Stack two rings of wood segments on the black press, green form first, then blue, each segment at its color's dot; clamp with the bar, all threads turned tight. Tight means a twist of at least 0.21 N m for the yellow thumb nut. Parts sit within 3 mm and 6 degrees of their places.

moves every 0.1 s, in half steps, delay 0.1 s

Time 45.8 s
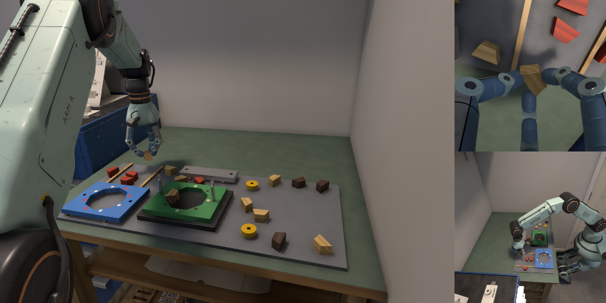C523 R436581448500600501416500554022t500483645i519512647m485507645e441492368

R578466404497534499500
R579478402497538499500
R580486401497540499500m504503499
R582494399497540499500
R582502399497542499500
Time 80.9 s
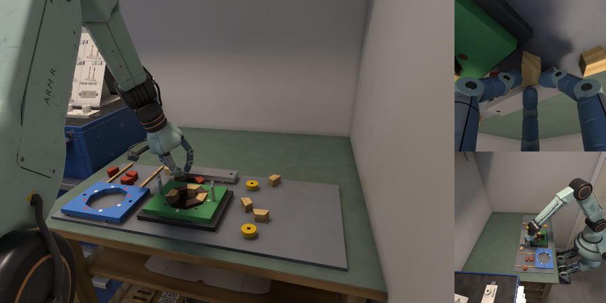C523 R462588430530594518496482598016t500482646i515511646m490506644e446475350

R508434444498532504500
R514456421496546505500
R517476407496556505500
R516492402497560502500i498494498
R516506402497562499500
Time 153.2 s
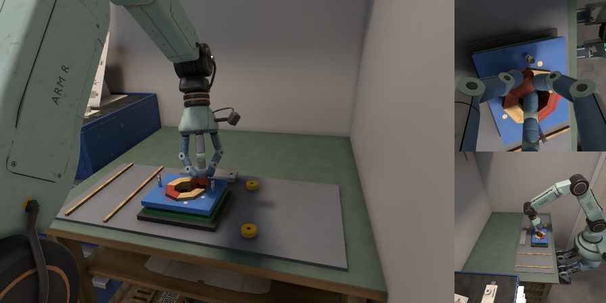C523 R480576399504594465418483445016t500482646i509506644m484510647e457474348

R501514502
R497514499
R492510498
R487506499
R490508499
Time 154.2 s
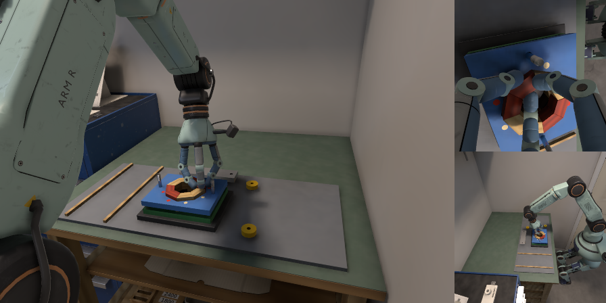C523 R479583399504593464418482445015t500483646i509506644m484510647e458477351

hold
Rt500502499m502496498
Rt500499500m501500500
Rt500498500i502501500m498501500
R500502500t500495500i504502500m496502500
Rt500493500i507504501m495502499
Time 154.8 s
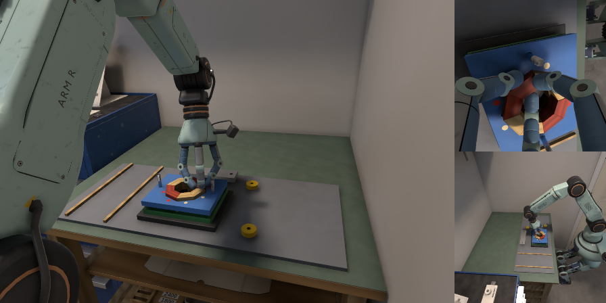C523 R479583399504593464418482445018t500482645i510506644m483512647e458477351

R500502500t500492501i508504502m496501499
Rt500492502i507504502m498500500
Rt500492503i505503502
R501486504502504499500t500492503
R501460509504514495500t500492503i502501501
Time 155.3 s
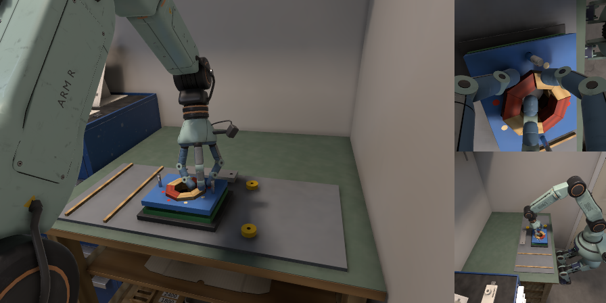C523 R478583399504593464418482445031t500476646i519511646m479513647e458477351

R502450521507538488500t500486500i512507500m489506500
R501462538512568478500t500484499i518510500m483509500
R503480551515586473500
R501492552517590474500i509505500
R503498551516592477500t500499500
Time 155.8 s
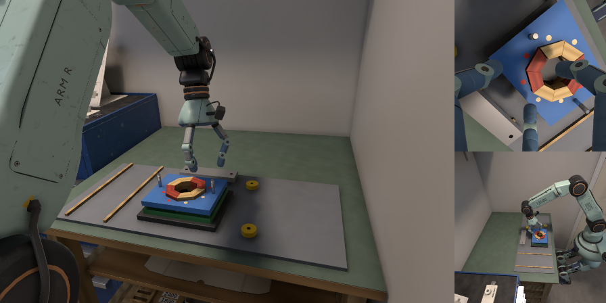C523 R479574409503596473400502496069t500456647i536521646m464521647e457476349

R503504551517594479500
R502508554518596481500
R501510552516594484500
R502514549516594487500
R503518551517596489500
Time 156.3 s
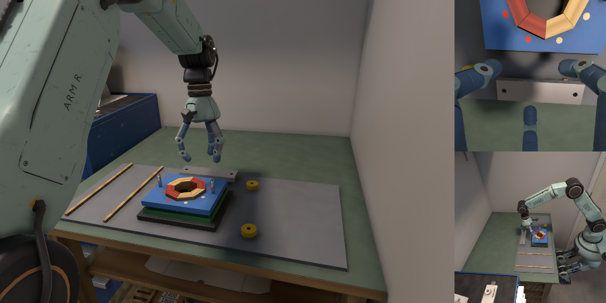C523 R479575423501599486436512576071t500456647i538522646m462522647e458479354

R503524551516596492500
R502528549516596494500
R501536545513584498500
R501544533512562499500
R502536521507538500500
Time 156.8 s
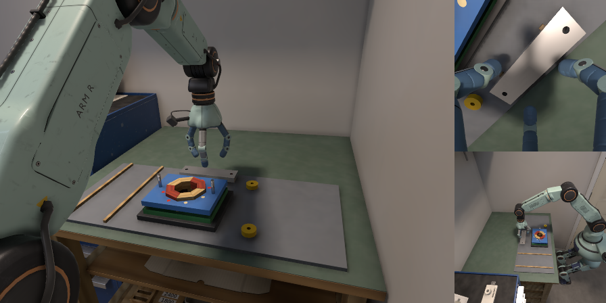C523 R480584437500600498516502599071t500456647i538522646m462522647e460485360

R500516507503516501500
hold
hold
hold
R502518499502500499500
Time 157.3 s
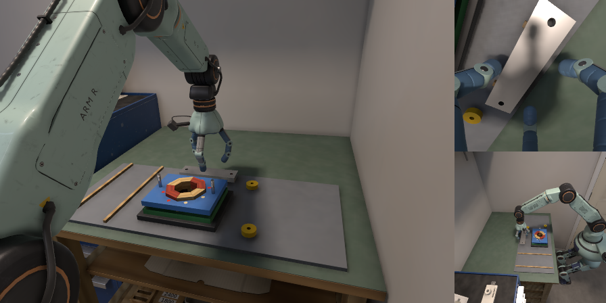C523 R480587438500600501528499596071t500456647i538522646m462522647e461488362

R502532499
R502532499
R500526500t500506500i495497500m505497500
R499516498t500512500i490494500m511494500
R500506500t500512500i490494500
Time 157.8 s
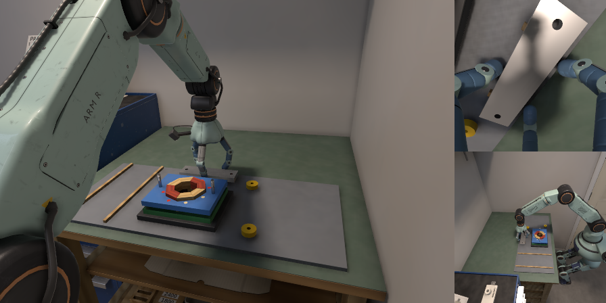C523 R480594438500600501528499596066t500459647i536520646m464521647e461490363

Rt500498500i490494500m511494500
R501502502i490493500m498500500
R500502500t500506498i499497499m502497499
Rt500514497i499497498m504496497
Rt500518496i496495497m511493496
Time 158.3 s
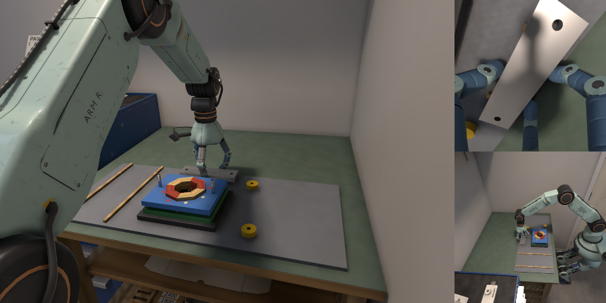C523 R480594438500600501528499596053t500460647i526517647m471517647e461490364

Ri493493497m511491496
R499482498t500514497i493491497m509489497
R497450492t500513497m505488497
R491426472
R485420445
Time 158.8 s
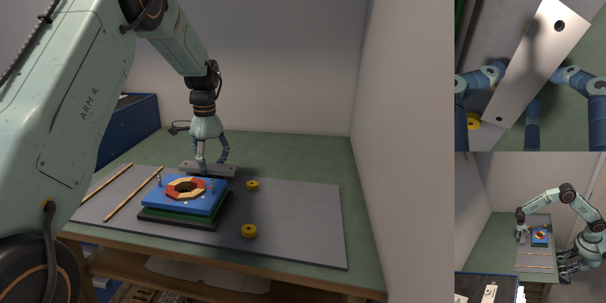C523 R480588437500600501528498596049t500462647i524517646m476517646e461487362

R480428427i496490497m503489497
R475438416
R473448410
R472458404497502499500i498491498
R474480411
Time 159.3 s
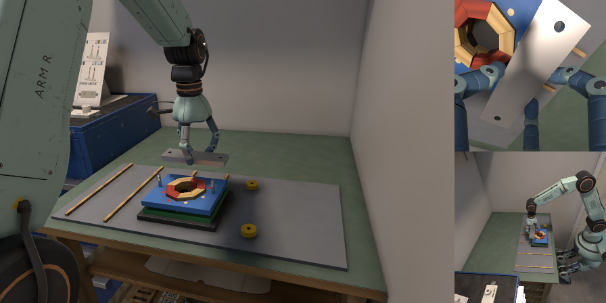C523 R474571415501600502528498596048t500462647i524517646m475516646e455469341

R480506431m502489498
R488518457
Rt500515496i499490498
R499500496
R500498500498500501500
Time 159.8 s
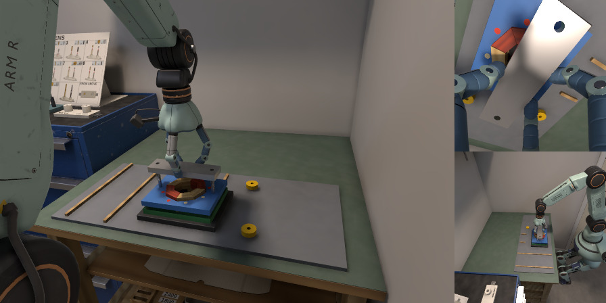C523 R470572402501600501528498596049t500461647i524516646m475516646e452463330

hold
R500504500496500501500
R498512501489498502500
R499514503
R501510502497498502500
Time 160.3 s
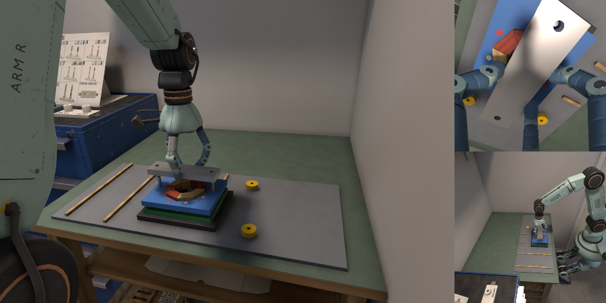C523 R469573402500600496528504596049t500461647i524516646m475516646e453464332

R499506498
R497502499
R497500499
R499500498
R501500497
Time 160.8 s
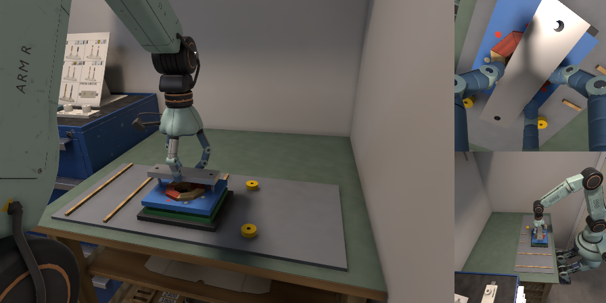C523 R469575402499600496527504596049t500461647i524516646m475516646e453465334

R503498498
R504498499
R504500502
R501500504
R498500504
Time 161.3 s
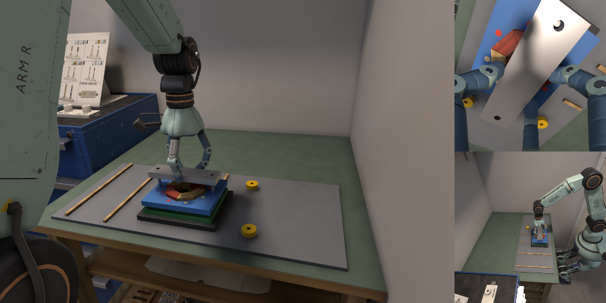C523 R470575402499600496527504596049t500461647i525516646m475515646e453465334

R497500502499502498500
R498500501499506498500
R500502500499502498500
R499502496500492500500i500491499m502490498
R498502494500492500500
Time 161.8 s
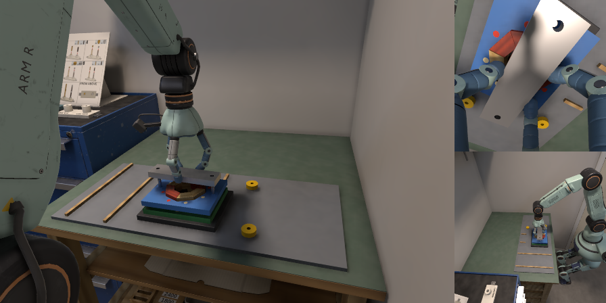C523 R469576403500600495528505596049t500461647i524516645m475515646e453466335

R499500498501500497500
R501500502
R501500502500502500500
hold
hold
